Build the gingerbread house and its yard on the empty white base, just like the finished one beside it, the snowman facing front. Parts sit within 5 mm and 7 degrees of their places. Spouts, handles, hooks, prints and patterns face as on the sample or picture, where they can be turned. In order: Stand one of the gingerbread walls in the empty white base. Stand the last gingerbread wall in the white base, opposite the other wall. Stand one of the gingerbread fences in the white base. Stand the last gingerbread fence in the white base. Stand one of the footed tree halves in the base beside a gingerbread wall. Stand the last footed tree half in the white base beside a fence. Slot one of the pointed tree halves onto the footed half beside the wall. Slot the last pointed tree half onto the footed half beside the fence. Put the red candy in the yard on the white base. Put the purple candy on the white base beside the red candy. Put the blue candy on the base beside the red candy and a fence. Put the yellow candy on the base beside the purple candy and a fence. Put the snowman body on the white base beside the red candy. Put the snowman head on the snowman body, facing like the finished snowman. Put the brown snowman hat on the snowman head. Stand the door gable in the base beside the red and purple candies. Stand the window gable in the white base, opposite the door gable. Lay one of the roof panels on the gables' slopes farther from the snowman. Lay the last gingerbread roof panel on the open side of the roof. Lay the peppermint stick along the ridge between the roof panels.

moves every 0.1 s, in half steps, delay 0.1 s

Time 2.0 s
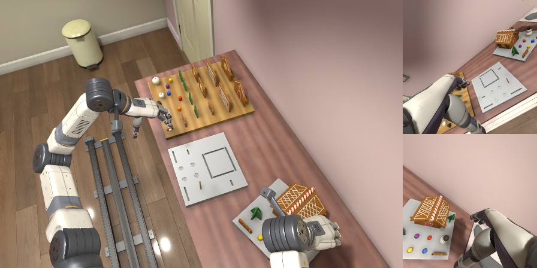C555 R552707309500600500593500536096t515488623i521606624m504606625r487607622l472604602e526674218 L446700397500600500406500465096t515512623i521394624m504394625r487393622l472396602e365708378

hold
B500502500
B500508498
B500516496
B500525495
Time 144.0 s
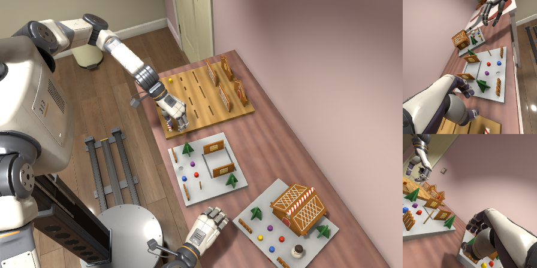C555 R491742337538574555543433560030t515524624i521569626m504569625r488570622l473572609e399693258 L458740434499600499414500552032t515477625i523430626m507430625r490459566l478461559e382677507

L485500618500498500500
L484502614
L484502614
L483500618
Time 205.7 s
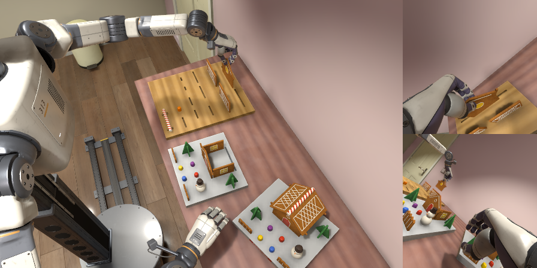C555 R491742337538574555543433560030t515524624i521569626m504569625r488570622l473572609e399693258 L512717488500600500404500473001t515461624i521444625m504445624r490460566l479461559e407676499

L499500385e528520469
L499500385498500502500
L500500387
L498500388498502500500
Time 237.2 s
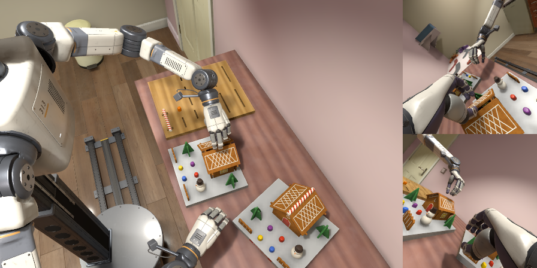C555 R492742337538574555543433560030t515524624i521569626m504569625r488570622l473572609e399693258 L496728402510597478476524594023t515472625i524434625m507435626r490460566l478461560e423678485

L452494550505462503500
L456496542505460503500
L458498540503460503500
L460498542503460505500
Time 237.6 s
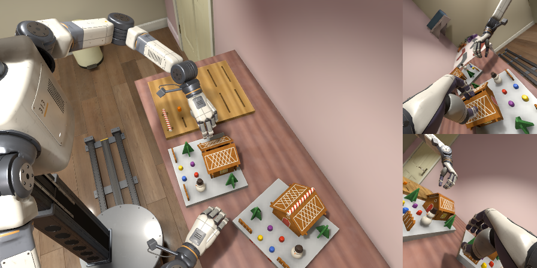C555 R491742337538574555543433560030t515524624i521569626m504569625r488570622l473572609e399693258 L486726413513598483454521586023t515472625i524434625m507435626r490460566l478461560e411674497

L459500544503460505500
L460498544503460505500
L459500544503460505500
L460500544503460505500
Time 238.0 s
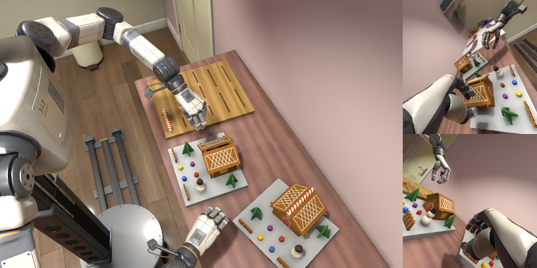C555 R491742337538574555543433560030t515524624i521569626m504569625r488570622l473572609e399693258 L478726421514598489432517571023t515472625i524434625m507435626r490460566l478461560e400672504

L460500542503460505500
L460500544503460505500
L460500544503460505500
L460502544504458507500
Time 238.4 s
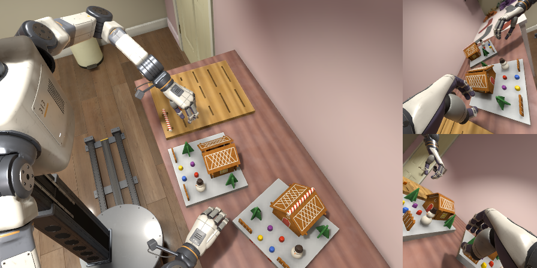C555 R491742337538574555543433560030t515524624i521569626m504569625r488570622l473572609e399693258 L469726430512599495414513550023t515472625i524434625m507435626r490460566l478461560e389672507

L460502544502460508500e464488512
L460506542501460506500e468486511
L460510544501460506500
L460514542499460506500
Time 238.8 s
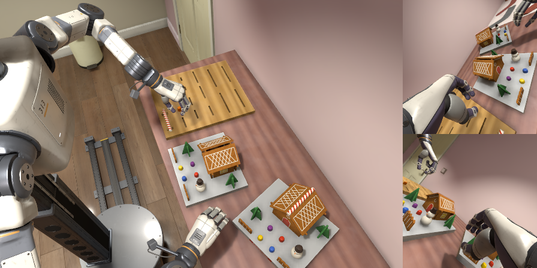C555 R491742337538574555543433560030t515524624i521569626m504569625r488570622l473572609e399693258 L461726439509600499403509524023t515472625i524434625m507435626r490460566l478461560e381670510

L462518541499460506500
L464522541499460506500
L467530538499460506500
L469540536499462506500
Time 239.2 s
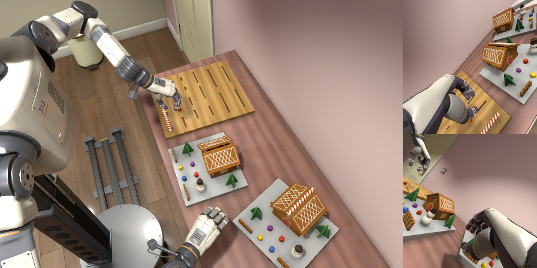C555 R491742337538574555543433560030t515524624i521569626m504569625r488570622l473572609e399693258 L453730447505600500400505496023t515472625i524434625m507435626r490460566l478461560e375669511

L470560533499466506500
L472576531499470506500
L478584523499480504500
L487580513
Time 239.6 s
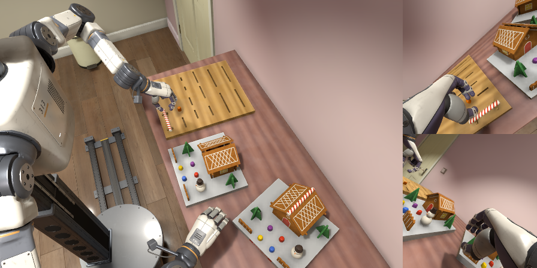C555 R491742337538574555543433560030t515524624i521569626m504569625r488570622l473572609e399693258 L447741454500600500404500472023t515472625i524434625m507435626r490460566l478461560e371672510

L495564505
L498544500
L500522500
L500508500
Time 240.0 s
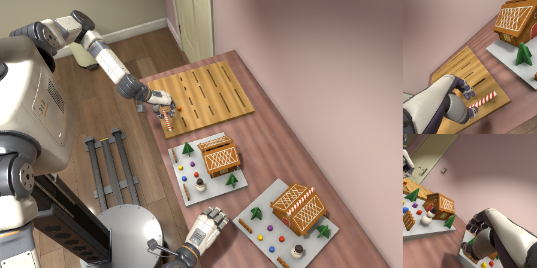C555 R491742337538574555543433560030t515524624i521569626m504569625r488570622l473572609e399693258 L445754456500600500405500469023t515472625i524434625m507435626r490460566l478461560e369677507

hold
hold
hold
L500512500t500504500i500496500m500496500e506502499
L500524500
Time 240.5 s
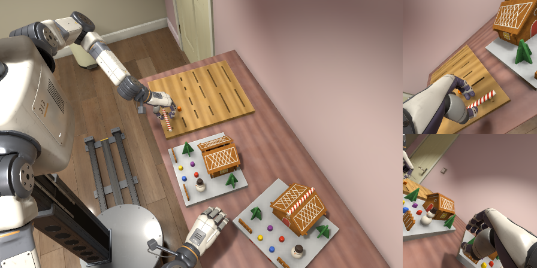C555 R491742337538574555543433560030t515524624i521569626m504569625r488570622l473572609e399693258 L445755456500600500405500469023t515472625i524434625m507434626r490460566l478461560e369678507

L500526500i500497500
L498522500
hold
L500504500
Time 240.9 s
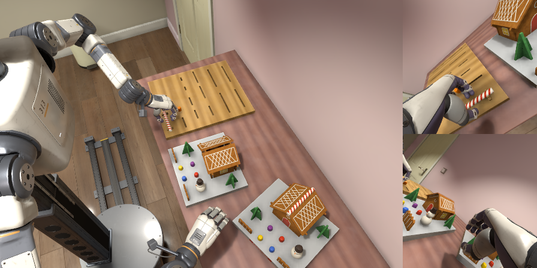C555 R491742337538574555543433560030t515524624i521569626m504569625r488570622l473572609e399693258 L445760456500600500405500469030t515476625i524431625m507431626r490460566l478461560e370679506

hold
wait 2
Lt500494500i500505500m500506500
hold
Lt500494500i500505500m500506500
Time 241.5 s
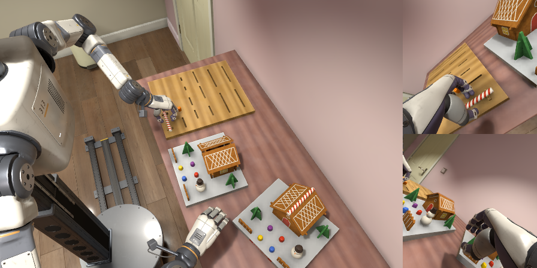C555 R491742337538574555543433560030t515524624i521569626m504569625r488570622l473572609e399693258 L445760456500600500405500469028t515475625i524432626m507432626r490460566l478461560e370680506

Lt500495500i500506500m500506500
Lt500496500i500505500m500506500
Lt500495500i500506500m500506500
Lt500495500i500506500m500506500
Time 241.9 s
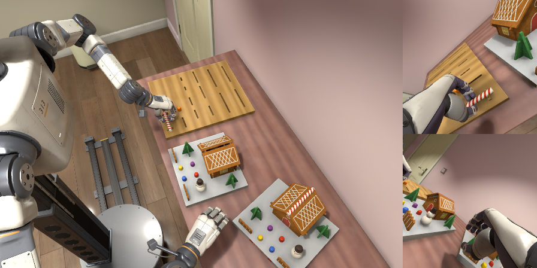C555 R491742337538574555543433560030t515524624i521569626m504569625r488570622l473572609e399693258 L445760456500600500405500469013t515468625i524439626m507440626r490460566l478461560e370680506

Lt500500499i500506500m500501500
Lt500497499i500502499m499503499
L498502500t501492497i499503498m499504497r500500499l501500499
Lt501488497i499504498m499506497r500500497l501500497
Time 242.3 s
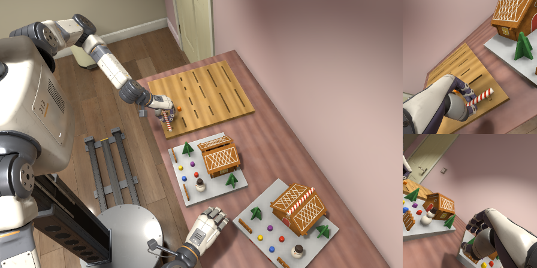C555 R491742337538574555543433560030t515524624i521569626m504569625r488570622l473572609e399693258 L445760456500600500405500469010t515467625i524443626m507442626r490460566l478461560e370680506

Lt501489497
Lt501491498r500500497l501500497
Lr500500497l501499497
hold
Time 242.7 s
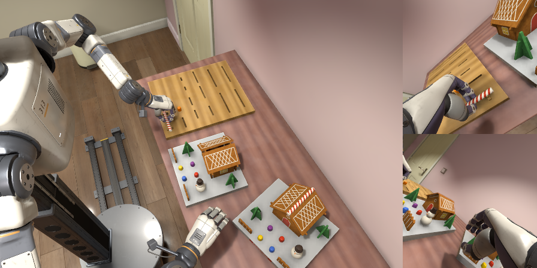C555 R491742337538574555543433560030t515524624i521569626m504569625r488570622l473572609e399693258 L445760456500600500405500469008t515465624i524442626m506442626r490460563l479461557e370680506

Lr500500497l500500498
L500492500r500500497l500500498
L500478500
L500464500
